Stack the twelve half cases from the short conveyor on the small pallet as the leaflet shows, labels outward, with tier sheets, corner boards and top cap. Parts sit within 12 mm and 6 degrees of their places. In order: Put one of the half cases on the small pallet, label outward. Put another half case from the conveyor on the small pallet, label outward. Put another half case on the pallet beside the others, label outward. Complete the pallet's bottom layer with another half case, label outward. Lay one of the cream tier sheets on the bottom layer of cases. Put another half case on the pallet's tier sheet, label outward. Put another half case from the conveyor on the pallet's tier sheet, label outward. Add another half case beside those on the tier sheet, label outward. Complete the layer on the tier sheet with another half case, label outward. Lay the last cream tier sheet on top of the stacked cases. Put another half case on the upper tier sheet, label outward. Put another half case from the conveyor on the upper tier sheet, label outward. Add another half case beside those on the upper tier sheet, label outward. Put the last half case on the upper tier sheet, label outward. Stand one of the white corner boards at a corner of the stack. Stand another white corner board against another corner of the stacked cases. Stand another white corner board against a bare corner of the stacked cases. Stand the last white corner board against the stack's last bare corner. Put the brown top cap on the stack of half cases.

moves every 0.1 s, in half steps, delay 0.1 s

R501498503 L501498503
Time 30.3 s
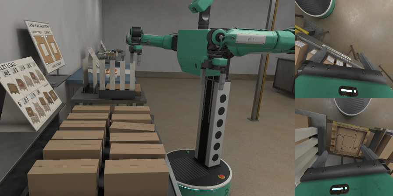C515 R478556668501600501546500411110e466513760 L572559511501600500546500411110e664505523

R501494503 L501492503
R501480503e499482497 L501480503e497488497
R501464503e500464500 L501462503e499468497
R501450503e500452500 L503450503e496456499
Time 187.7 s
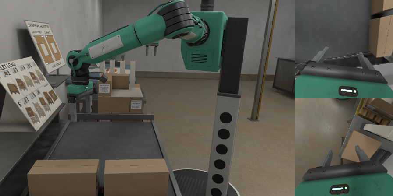C515 R507548754499600501420500440075e600503756 L437585463501600500476500403100e520492445

L507508367498472499500e504498500
L507508367499472502500
L505514377499474502500
L506520393498478499500
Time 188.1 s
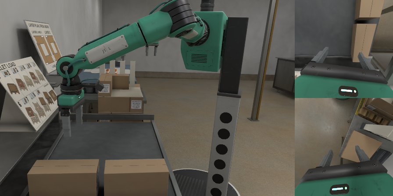C515 R507548754499600501420500440075e600503756 L438587434501600500496500400100e521491445

L504528418498482499500
L502530445499488502500
L502528473
L503522488498498499500
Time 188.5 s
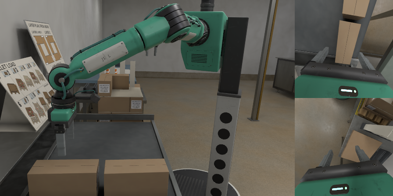C515 R507548754499600501420500440075e600503756 L439592416501600501510500400100e516496446

hold
L504502501
hold
hold
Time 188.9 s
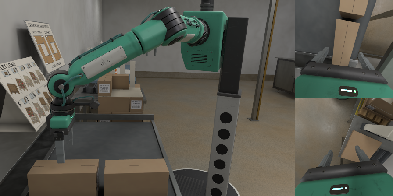C515 R507548754499600501420500440075e600503756 L439596414502600500511500401100e514498447

hold
hold
L500496504
hold
hold
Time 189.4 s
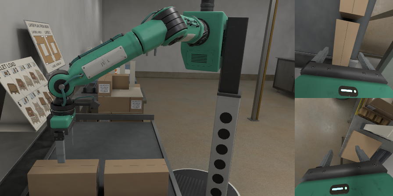C515 R507548754499600501420500440075e600503756 L439596415502600500510500401100e514497447

hold
L502510501
L499526502499500502500
L497546501
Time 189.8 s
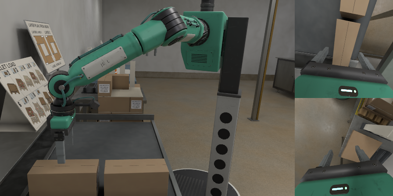C515 R507548754499600501420500440075e600503756 L439597415501600500510500401100e514498447

L498558499499500502500
L500564500
L502558501
L502542501
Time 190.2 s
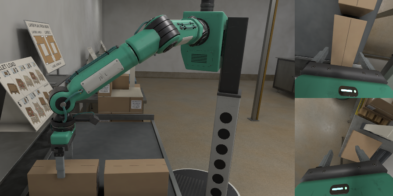C515 R507548754499600501420500440075e600503756 L438611415501600500510499401100e508506450

L502526501
L502510501
hold
L502498501
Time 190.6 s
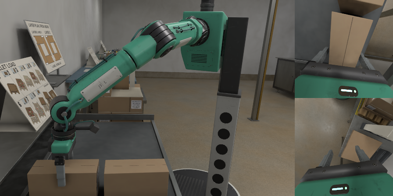C515 R507548754499600501420500440075e600503756 L438615414500600499510499401100e506508451

L502498501500500500467
hold
hold
hold
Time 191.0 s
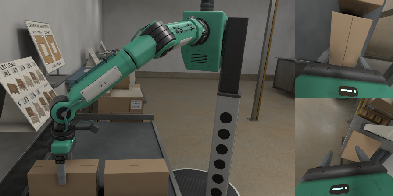C515 R507548754499600501420500440075e600503756 L438615414501600499510499401080e506508451

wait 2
L502482501
L502462501
L503426499
L506394502
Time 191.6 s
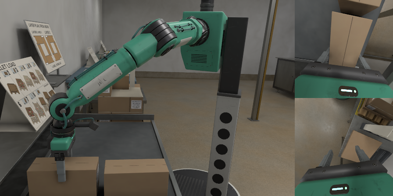C515 R506548754500600501420500440075e600503756 L438611414501600499510499401081e507507450

L507378514
L507382531
L510400558
L514426583e548460487
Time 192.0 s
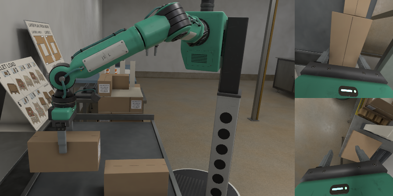C515 R507548754499600501420500440075e600503756 L439589419501600499511499401081e517494446

L519448611e540468490
L522464629e533476494
L525472639
L525472643
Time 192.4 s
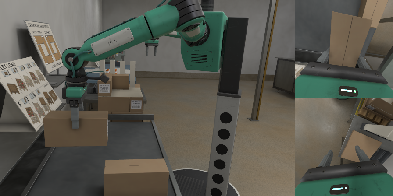C515 R507548754499600501420500440075e600503756 L442580442501600499511499401081e526486444

L527474640
L525474639
L525474639
L524474641
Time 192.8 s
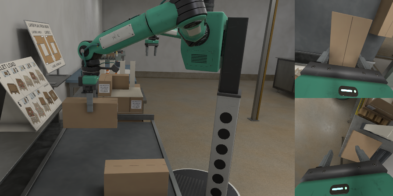C515 R507548754499600501420500440075e600503756 L447575475500600499511499401081e528484444

L525474643
L526474641
L525474643
L523474638
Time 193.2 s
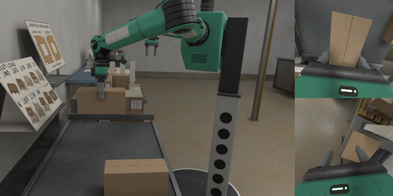C515 R507548754499600501420500440075e600503756 L452571501500600499511499401081e522488445

L525474639
L525474637
L525474637e403576554
L523474638e395574570
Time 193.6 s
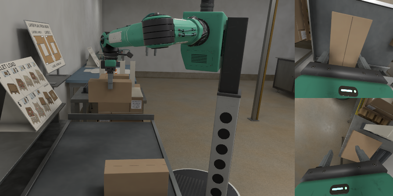C515 R507548754499600501420500440075e600503756 L456567530500600499511499401081e507502450

L524474636e393572587
L525476637e391564601
L525476637500500500500
L525474637
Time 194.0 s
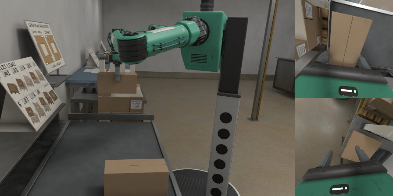C515 R507548754500600501420500440075e600504756 L461562563500600499511499401081e479520474

L525474637e409530632
L525474637e415490634
L526472635e423466635
L525474632e436456636
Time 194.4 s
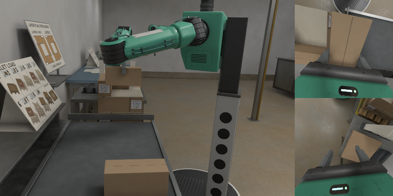C515 R507548754499600501420500440075e600503756 L465558589500600498511498401081e465522496

L524482625e452468627
L520492613e468486619
L516514586e485506593
L510534556
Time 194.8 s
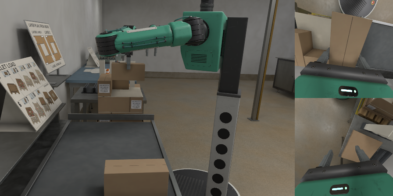C515 R507549755499600501420500440075e600503756 L470558617500600498511498401081e454517528

L507550526
L502554505
L501546496
L500528496
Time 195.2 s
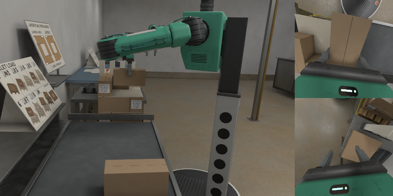C515 R507548754499600501420500440075e600503756 L471568621500600499511499401081e454522531

L501510498
hold
L501494496
hold
hold
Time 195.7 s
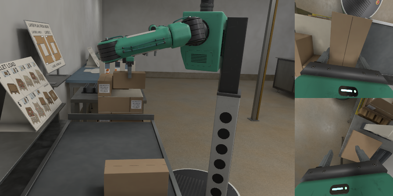C515 R507548754499600501420500440075e601503756 L471571621500600499511499401081e455524531

hold
L502494494
hold
L502494494
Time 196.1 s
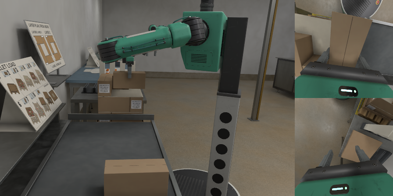C515 R507548754499600501420500440075e601503756 L471571621500600499511499401081e455524530

hold
hold
hold
L501504498
L497516501
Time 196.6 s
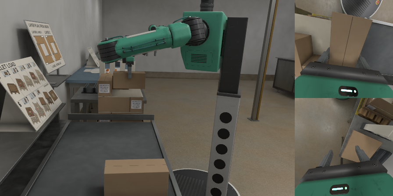C515 R507548754499600501420500440075e600503756 L471572621500600499511499401081e455524530

L494532504
L491542507
L491544507
L492536503502500501500
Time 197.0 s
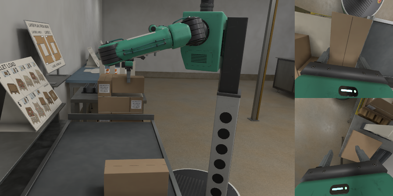C515 R507548754499600501420500440075e600503756 L469580622500600499511499401081e456528531

L497522501e502506501
L499510497
L501500498
hold
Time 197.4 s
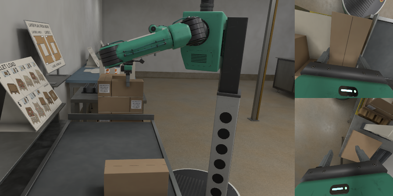C515 R507548754499600501420500440075e600503756 L468585623500600500511500401081e457530531

hold
L501502498500500500519
L501500498
hold
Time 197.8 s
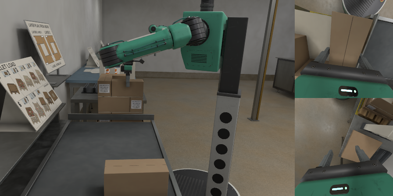C515 R507548754499600501420500440075e600503756 L468585623500600500511500401099e457530531

L501494496
L501484496
L501470496
L501450492
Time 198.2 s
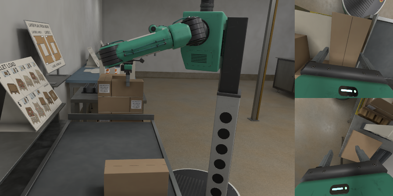C515 R507548754499600501420500440075e600503756 L468583623500600499511499401100e456530531

L502432484
L507432462
L508444436
L510470405e511478412
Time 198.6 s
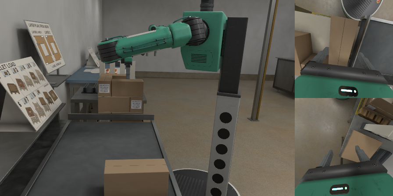C515 R507548754499600501420500440075e600503756 L469570618500600500511500401100e455524528

L511496384e523484387
L513512370
L514518366
L514520366
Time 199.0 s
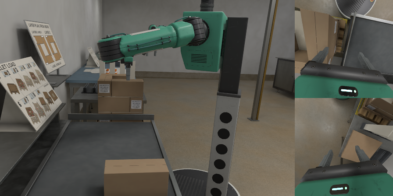C515 R507548754499600501420500440075e600503756 L471570593500600500511500401100e460521505

L514520368
L514518366
L515518364
L515518368
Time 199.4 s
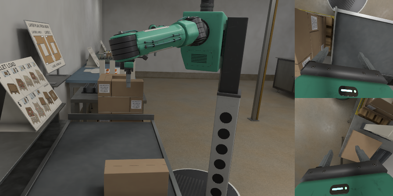C515 R507548754499600501420500440075e600503756 L474574565500600500511500401100e477517476

L514520368
L514520366
L516518367
L518518367
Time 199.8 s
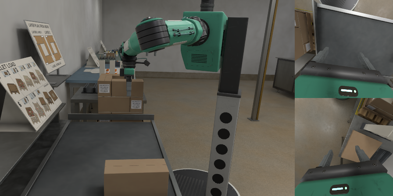C515 R507548754499600501420500440075e600503756 L476578537500600500511500401100e502505453

L517518369e620430457
L518518367497498501500
L520520368
L522520367
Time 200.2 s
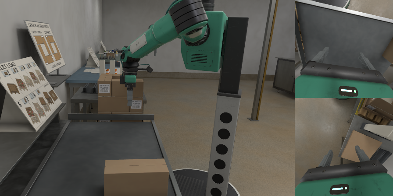C515 R507548754499600501420500440075e600503756 L480582509500600499511499401100e529489443

L520518368e584450499
L521518371e572458503
L521518371e561466505
L520518368e547472506
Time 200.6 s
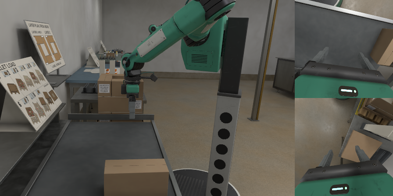C515 R507548754499600501420500440075e600504756 L485587481500600499511499401100e547478442

L521520366500498500500e539480505
L522518367e531490504
L522518367e521500502
L520518368e515506500
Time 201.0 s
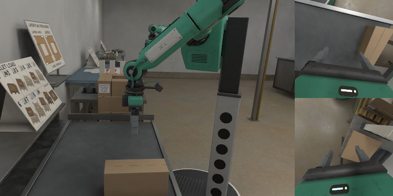C515 R507548754499600501420500440075e600503756 L490591449500600500512500401100e558473443

L520518373e510514497
L520516385e506520496
L516514405e504522495
L512508432
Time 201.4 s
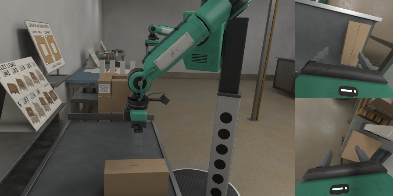C515 R507548754499600501420500440075e600503756 L493595427500600500512500401100e559476443

L509504456
L504502480
hold
hold
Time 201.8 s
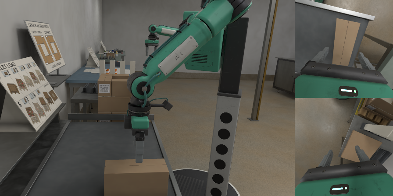C515 R507548754499600501420500440075e600503756 L494596419500600500512500401100e559479442

hold
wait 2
L501498503
hold
hold
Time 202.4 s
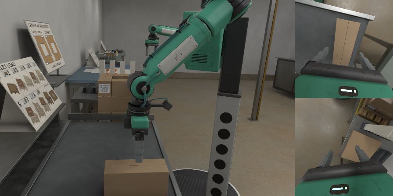C515 R507548754499600501420500440075e600503756 L494596419500600499512499401100e559479442

hold
L502510501
L502526501
L500546500
L499560497
